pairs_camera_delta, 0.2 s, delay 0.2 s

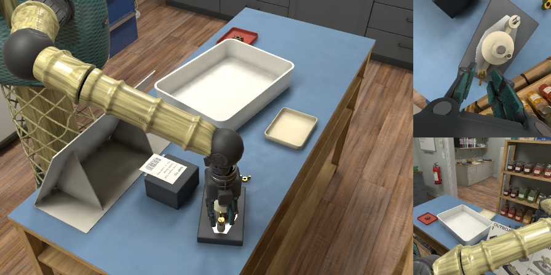R 37 194 1133, 0 74 67, 99 -8 9, 34. Base. Camera 989, 0 -75 -67

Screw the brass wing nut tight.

position x=+0 y=+1 z=+1 rotation rx=-0.1 ry=-1.6 rz=-1.2 | base forward=+0 left=+0 turn_left=+0.0
